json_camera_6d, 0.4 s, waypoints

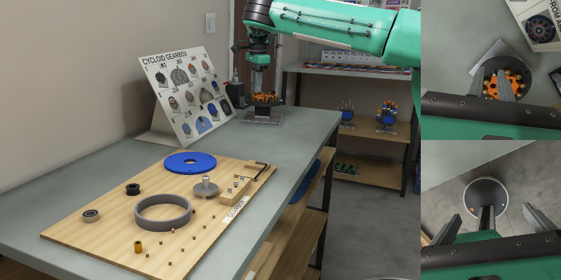R 499 -384 1158, -1 95 32, 62 -25 74, 110. L 165 -188 1335, 0 94 34, -29 -32 90, 23. Base. Camera 403, 0 -94 -33
{"right": {"position": [0.499, -0.384, 1.158], "rotation": [-0.782, -0.206, 0.589, 0.624, -0.250, 0.741], "gripper": 0.110}, "left": {"position": [0.165, -0.188, 1.335], "rotation": [-0.958, 0.093, -0.272, -0.287, -0.323, 0.902], "gripper": 0.023}, "base": [0.000, 0.000, 0.000]}

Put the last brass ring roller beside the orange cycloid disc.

{"right": {"position": [0.499, -0.383, 1.158], "rotation": [-0.782, -0.206, 0.589, 0.624, -0.250, 0.741], "gripper": 0.110}, "left": {"position": [0.113, -0.134, 1.205], "rotation": [-0.901, 0.142, -0.410, -0.434, -0.299, 0.850], "gripper": 0.023}, "base": [0.000, 0.000, 0.000]}
